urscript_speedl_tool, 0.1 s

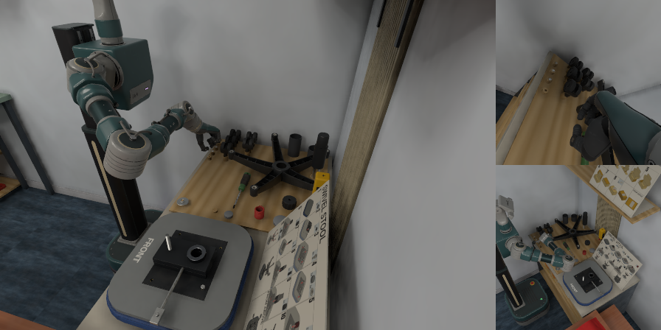R -139 586 950, 20 97 -12, 55 -1 83, 2, tips 17 34 107, 18 59 108, 7 43 74, -10 40 66, -22 39 59. Base. Camera 1429, 1 57 82, 100 -2 0

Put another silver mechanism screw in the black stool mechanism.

speedl(in_tool([0.136, 0.194, 0.037, -0.10, -0.03, -0.52]), a=5)
rq_move(250)
set_thumb([0.000, 0.000, 0.000])
set_index([0.000, 0.000, 0.000])
set_middle([0.000, 0.000, 0.000])
set_ring([0.000, 0.000, 0.000])
set_little([0.000, 0.000, 0.000])
set_base([0.000, 0.000, 0.00])
